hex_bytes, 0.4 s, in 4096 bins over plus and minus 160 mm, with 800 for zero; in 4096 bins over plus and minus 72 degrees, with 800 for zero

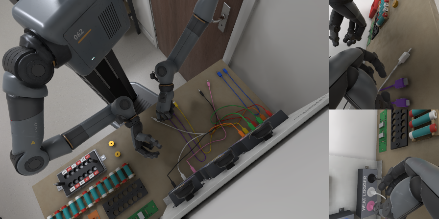R -92 777 100, 89 4 -45, -36 67 -65, 24, tips 17 26 124, 25 67 124, 6 67 124, -13 40 67. L -47 876 276, 33 90 -27, 41 12 90, 15, tips 17 -25 108, 26 -68 109, 6 -44 75, -13 -40 67. Base. Camera 911, -7 94 33, 100 8 0

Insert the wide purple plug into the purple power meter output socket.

800800800800800800BDE80080080080080080080080080080080080092382D833821921921D89800800800800800800800800800800800800800800800
